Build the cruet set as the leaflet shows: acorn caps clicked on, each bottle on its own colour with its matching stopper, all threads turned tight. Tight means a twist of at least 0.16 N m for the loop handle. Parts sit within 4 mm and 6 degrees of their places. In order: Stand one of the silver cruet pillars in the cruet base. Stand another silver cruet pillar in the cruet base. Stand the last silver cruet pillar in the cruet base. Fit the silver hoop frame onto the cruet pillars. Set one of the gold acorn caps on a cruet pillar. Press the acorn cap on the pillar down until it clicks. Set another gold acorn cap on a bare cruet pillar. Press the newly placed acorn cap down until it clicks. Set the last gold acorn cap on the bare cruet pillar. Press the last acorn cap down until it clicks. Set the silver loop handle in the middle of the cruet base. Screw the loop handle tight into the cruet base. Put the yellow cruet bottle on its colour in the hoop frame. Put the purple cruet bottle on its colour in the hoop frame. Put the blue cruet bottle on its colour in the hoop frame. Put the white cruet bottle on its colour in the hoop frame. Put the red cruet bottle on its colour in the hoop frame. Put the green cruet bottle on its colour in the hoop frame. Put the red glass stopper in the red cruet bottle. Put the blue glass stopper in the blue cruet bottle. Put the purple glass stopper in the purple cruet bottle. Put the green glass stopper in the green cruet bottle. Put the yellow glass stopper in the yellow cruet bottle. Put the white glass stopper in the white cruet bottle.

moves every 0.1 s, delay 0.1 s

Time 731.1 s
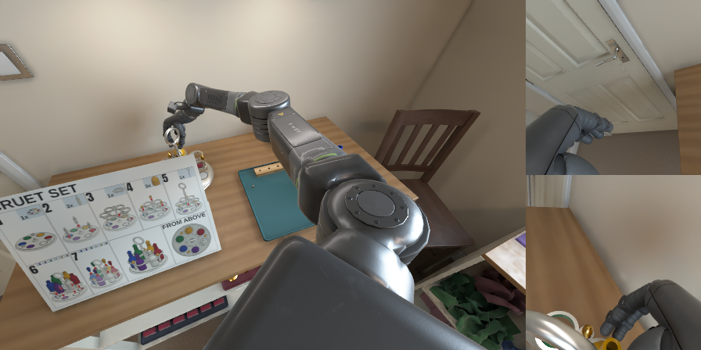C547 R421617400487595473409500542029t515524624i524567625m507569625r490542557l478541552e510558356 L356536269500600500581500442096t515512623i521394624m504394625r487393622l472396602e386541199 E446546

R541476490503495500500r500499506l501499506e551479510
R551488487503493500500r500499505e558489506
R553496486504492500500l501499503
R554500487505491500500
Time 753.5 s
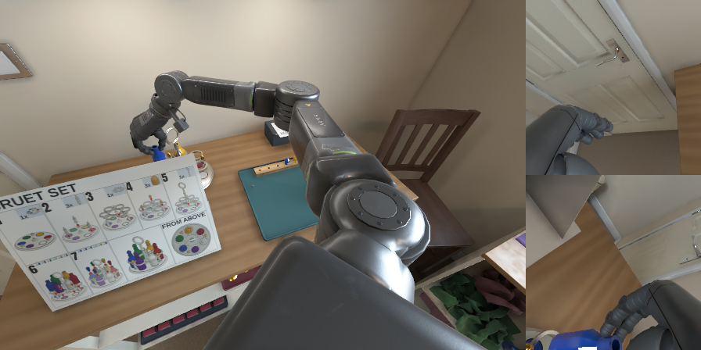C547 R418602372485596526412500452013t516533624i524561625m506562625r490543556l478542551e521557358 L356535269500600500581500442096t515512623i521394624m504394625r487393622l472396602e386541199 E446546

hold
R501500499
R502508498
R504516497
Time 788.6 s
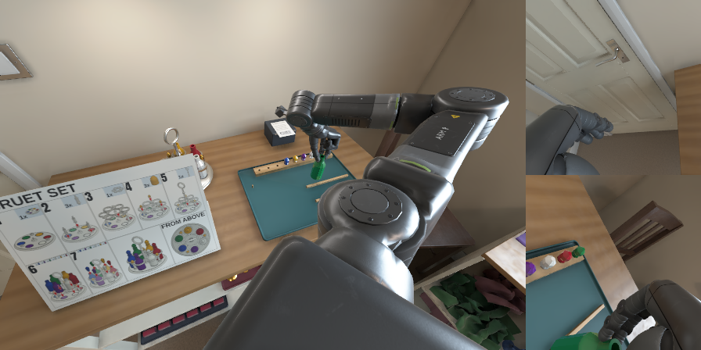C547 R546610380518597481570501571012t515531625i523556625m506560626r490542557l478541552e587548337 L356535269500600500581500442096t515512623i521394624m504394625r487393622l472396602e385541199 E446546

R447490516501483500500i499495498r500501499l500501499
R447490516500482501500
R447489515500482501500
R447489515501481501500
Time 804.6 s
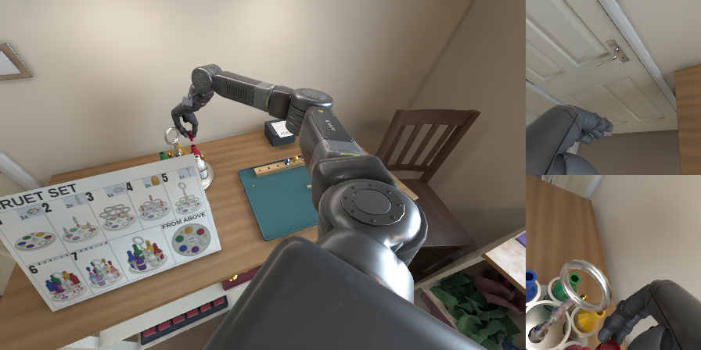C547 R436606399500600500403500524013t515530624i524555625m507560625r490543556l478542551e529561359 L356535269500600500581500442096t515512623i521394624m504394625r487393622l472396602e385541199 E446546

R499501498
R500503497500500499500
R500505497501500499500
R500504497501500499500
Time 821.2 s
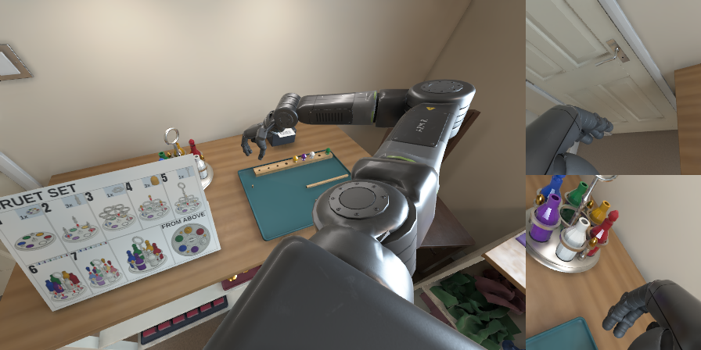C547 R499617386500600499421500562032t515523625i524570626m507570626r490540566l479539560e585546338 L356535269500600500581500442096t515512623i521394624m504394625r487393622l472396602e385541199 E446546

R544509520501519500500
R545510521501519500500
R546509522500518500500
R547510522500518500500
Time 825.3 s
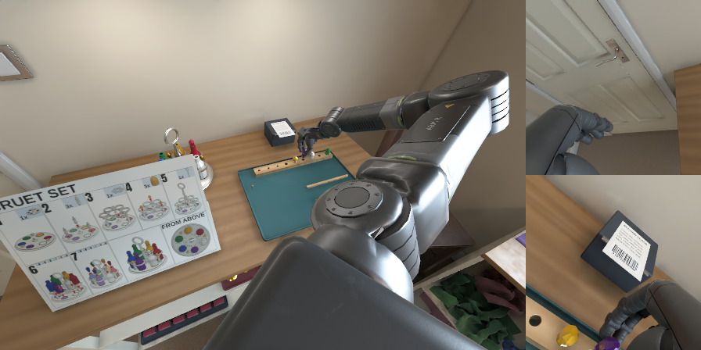C547 R545630409501600500465500594014t515531624i524559625m506561626r490540558l479540553e590541332 L356535269500600500581500442096t515512623i521394624m504394625r487393622l472396602e385541199 E446546

R463473487500507500500r500501499l500501499
R453481484500510500500
R450488484500511500500t500510498i499496499m500495498r500501499l500501499
R449491483500513500500t500511497i499495498r499501499
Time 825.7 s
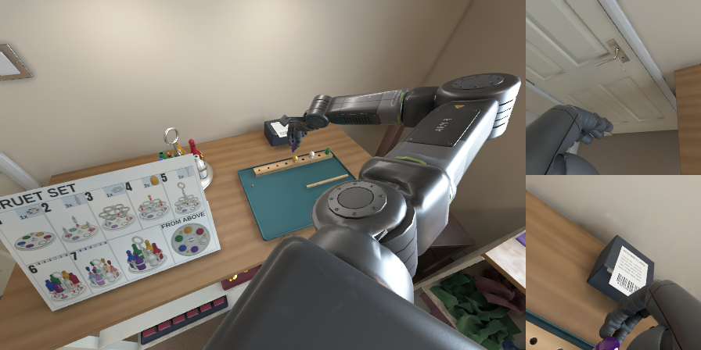C547 R527620403500600500478500597014t515532624i524559625m506561626r490542557l478541551e590542333 L356535269500600500581500442096t515512623i521394624m504394625r487393622l472396602e385541199 E446546

R449491483500514500500m500494497
R449491483500514500500r500501499
R449492482500515500500
R449492482500516500500
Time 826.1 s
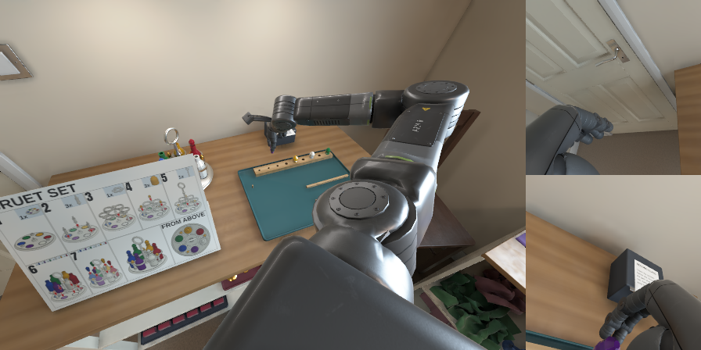C547 R506617396500600500498500600013t515532624i523559625m506561625r490543556l478542551e579550343 L356535269500600500581500442096t515512623i521394624m504394625r487393622l472396602e385541199 E446546

R450491482500516500500
R450491482500516499500
R450492482500516499500e444519523
R450492482500516500500e439513519
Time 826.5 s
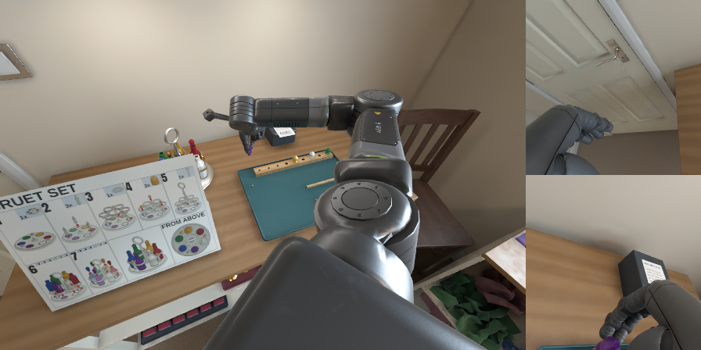C547 R484613388500600500522500598013t515532624i523559625m506561625r490543556l478542551e557560354 L356535269500600500581500442096t515512623i521394624m504394625r487393622l472396602e385541199 E446546

R451491483500516500500e439511514
R451491482500515500500
R450491481500514500500
R450491482500513500500e436498500
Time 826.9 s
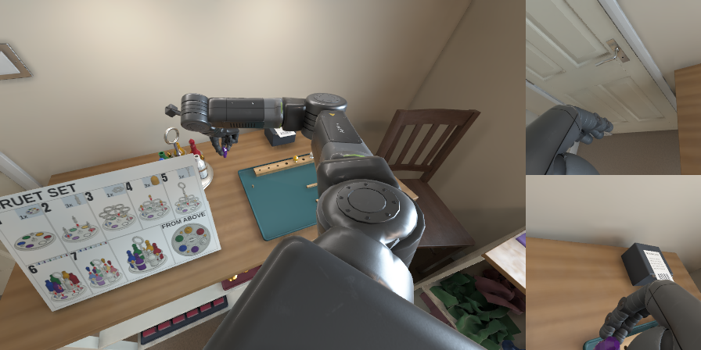C547 R463610381500600500543500590013t515532624i523559625m506561625r490543556l478542551e531564358 L356535269500600500581500442096t515512623i521394624m504394625r487393622l472396602e385541199 E446546

R450491482500513500500e436487496
R450491482501512500500e439478492
R452492482501510500500e443476488
R459495485500507500500e452479486
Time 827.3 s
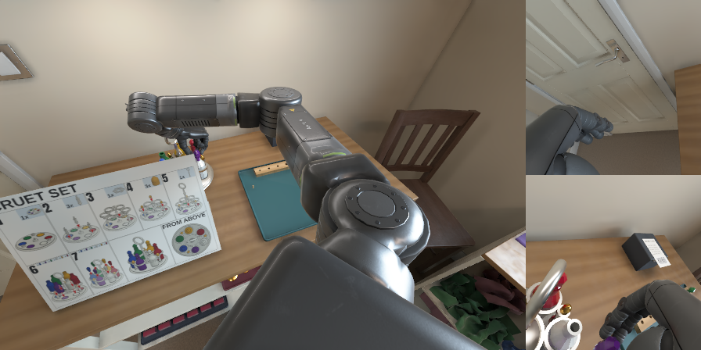C547 R442607374501600500558499581013t515532624i523559625m506561625r490543556l478542551e506556355 L356535269500600500581500442096t515512623i521394624m504394625r487393622l472396602e386541199 E446546

R469498489e464484487
R483499494500501500500e479490491
hold
hold
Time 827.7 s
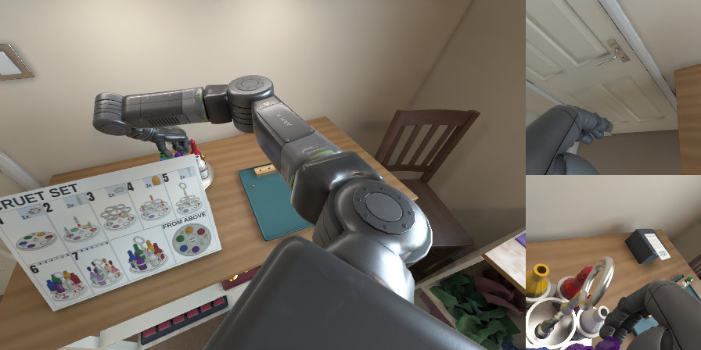C547 R433607371501600500561499579013t515532624i523559625m506561625r490543556l478542551e496552351 L356536269500600500581500442096t515512623i521394624m504394625r487393622l472396602e386541199 E446546

R502500500500500501500
hold
R501499499
R501499499
R501503499
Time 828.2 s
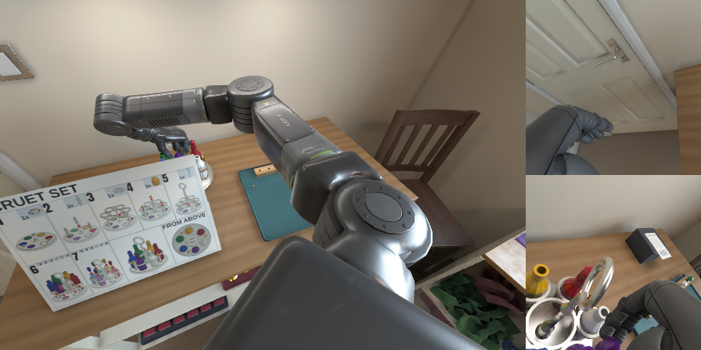C547 R433608371500600500561500579013t515532624i523559625m506561625r490543556l478542551e496552352 L356536269500600500581500442096t515512623i521394624m504394625r487393622l472396602e386541199 E446546

R500507500e497499499
R500508500e497498499
R500506500e498498499
R501503499e498498499
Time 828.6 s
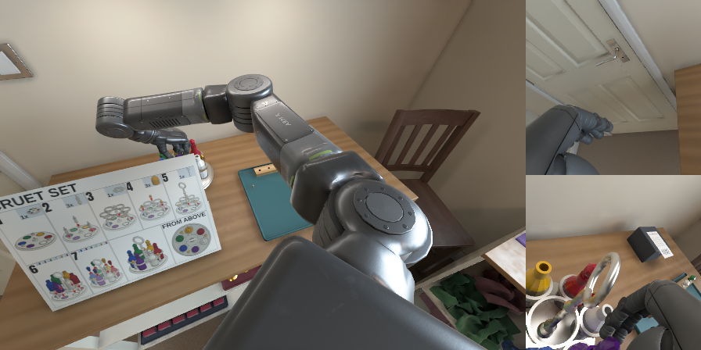C547 R433610371500600500561500579013t515532624i523559625m506561625r490543556l478542551e496551351 L356535269500600500581500442096t515512623i521394624m504394625r487393622l472396602e386541199 E446546

hold
R501499499
hold
hold
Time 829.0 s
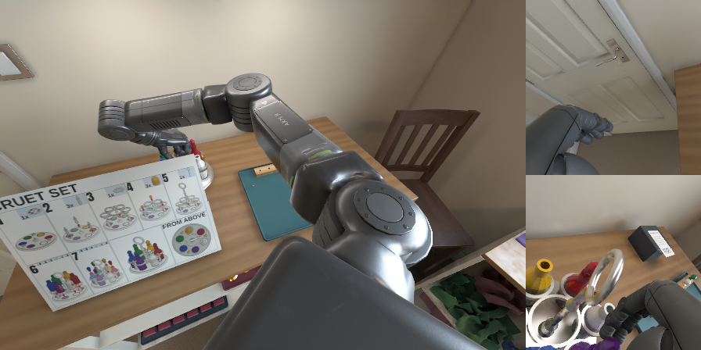C547 R433611371500600500561500579013t515532624i523559625m506561625r490543556l478542551e495551351 L356536269500600500581500442096t515512623i521394624m504394625r487393622l472396602e386541199 E446546

hold
hold
R502499499
hold
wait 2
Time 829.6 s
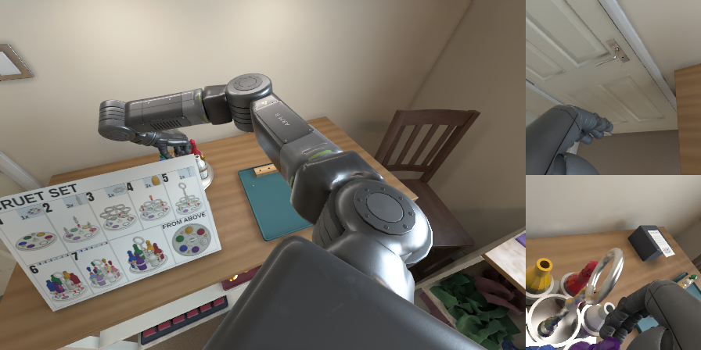C547 R433611371500600500561500579013t515532624i523559625m506561625r490543556l478542551e496551351 L356536269500600500581500442096t515512623i521394624m504394625r487393622l472396602e386541199 E446546

R501500500
R502502500
R502503500
R501504499
R500504499
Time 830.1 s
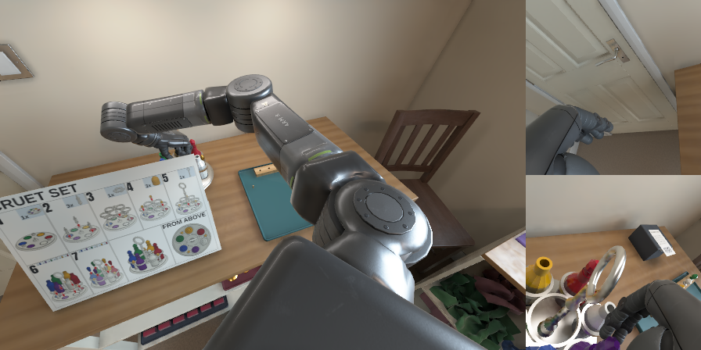C547 R434613372500600500561500579013t515532624i523559625m506561625r490543556l478542551e496552351 L356536269500600500581500442096t515512623i521394624m504394625r487393622l472396602e386541199 E446546

R500504499
R500504499
R500504499
R500503499
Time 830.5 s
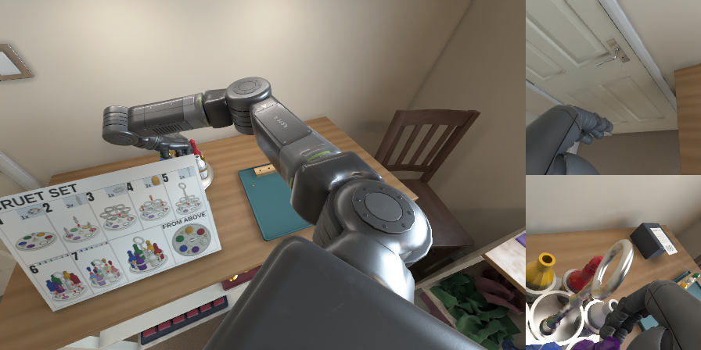C547 R433615371500600500561500579013t515532624i523559625m506561625r490543556l478542551e495554351 L356536269500600500581500442096t515512623i521394624m504394625r487393622l472396602e386541199 E446546

hold
hold
R501499499500499500500t501509497i500497499m500496498
R501499500500498500500t500503500i500499500m500499500
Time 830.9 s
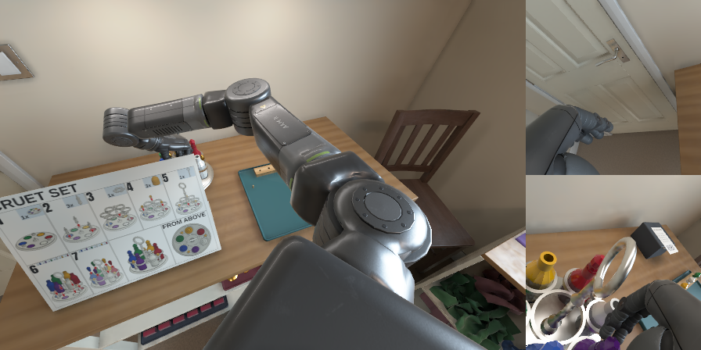C547 R433616371500600500561500580013t515532624i524559625m506561625r490543556l478542551e495554351 L356536269500600500581500442096t515512623i521394624m504394625r487393622l472396602e386541199 E446546

R501499500500498500500t500499500i500501500m500501500
R501499499500498500500t500499500m500501500
R501498499t500498500i500502500m500502500
R501494500t500498500i500503500m500502500
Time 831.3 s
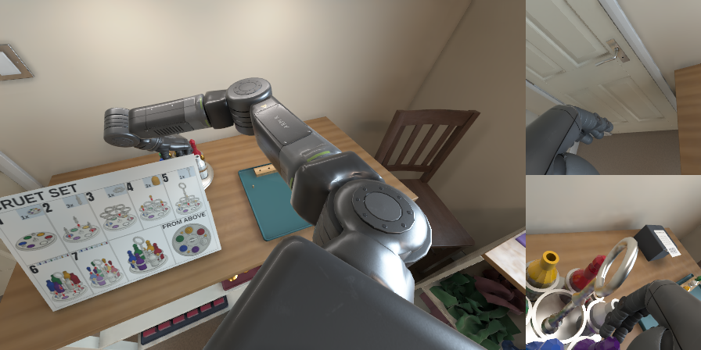C547 R433616371500600500558500581017t515530625i524561625m506563625r490543556l478542551e496554351 L356536269500600500581500442096t515512623i521394624m504394625r487393622l472396602e386541199 E446546

R502480500t500495500i500507500m500506500r500499501l500499501
R506466501t500494500i500508500m500506500r500497503l500500503e504477502
R519463505500499500500m500505500r500498506l500499503e518466506
R533470510500497500500l501498506e532468510
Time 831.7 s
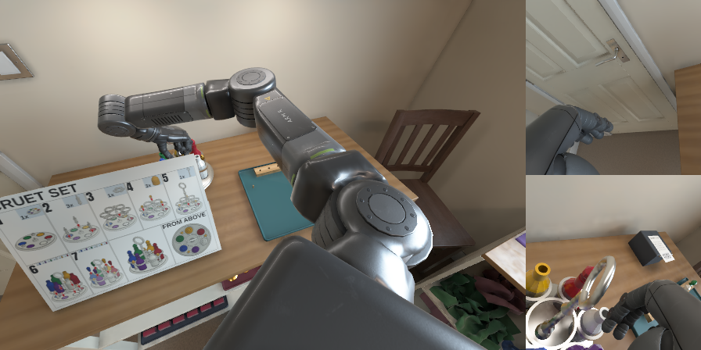C547 R437604373500600500558499581030t514524625i524569625m506569625r490540559l478541554e500545353 L356535269500600500581500442096t515512623i521394624m504394625r487393622l472396602e386541199 E446546

R544485514500495500500i500502500r500500503e546483512
R549499516500493500500r500500502l500500503e552495512
R552508517500491500500r500500502l500500502
R550509516500490500500r500500502
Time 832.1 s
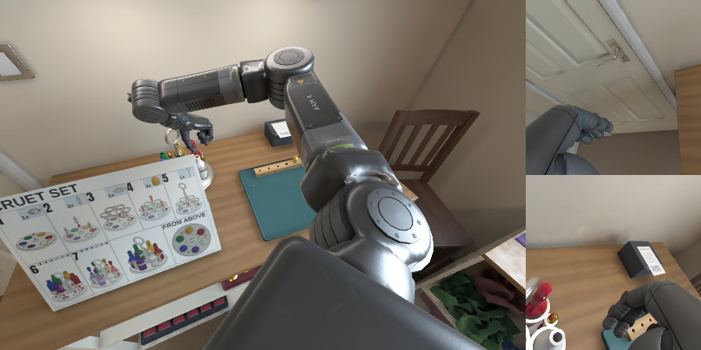C547 R456602379500600500550500587032t514523625i524570625m506570625r490540563l478540558e521541358 L356535269500600500581499442096t515512623i521394624m504394625r487393622l472396602e385541199 E446546

R550509516500490500500r500500502
R549510515500490499500r500500502
R550510515500489499500
R550509515500488500500
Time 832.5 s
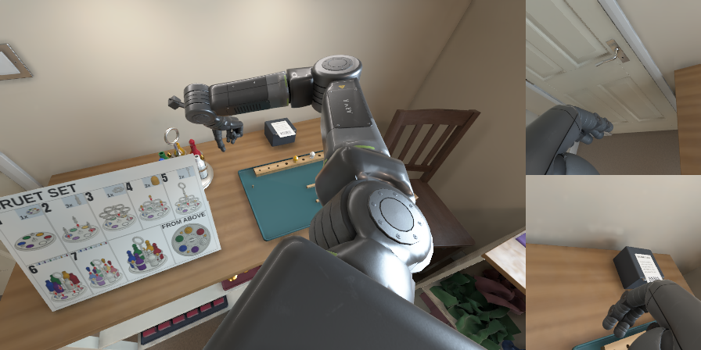C547 R477607386501600500535500594032t514523625i524571625m506570625r490540566l478539559e546545358 L356535269500600500581500442096t515512623i521394624m504394625r487393622l472396602e385541199 E446546

R550509516500488500500
R550510516500488500500
R550510515500488500500
R550510515500488500500
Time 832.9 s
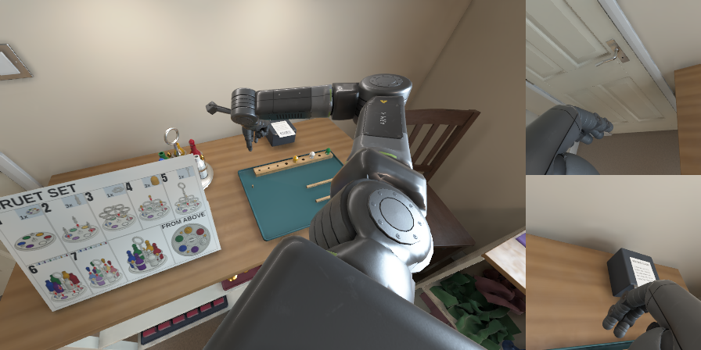C547 R495611393500600500520500598032t514523625i524571625m506570625r490540566l478539559e564550352 L356535269500600500581500442096t515512623i521394624m504394625r487393622l472396602e385541199 E446546

R550509515500488500500
R550509516500488500500
R550509516501488500500
R549510515501488500500e531512468
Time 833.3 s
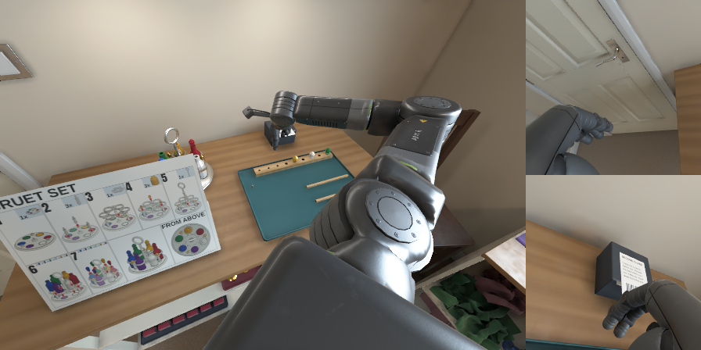C547 R519616401500600500500500600032t514523625i524571625m506570625r490540566l478539559e587556337 L356535269500600500581500442096t515512623i521394624m504394625r487393622l472396602e385541199 E446546

R550510515500488500500
R549509516500488500500
R549509516500489500500
R548509515501489500500
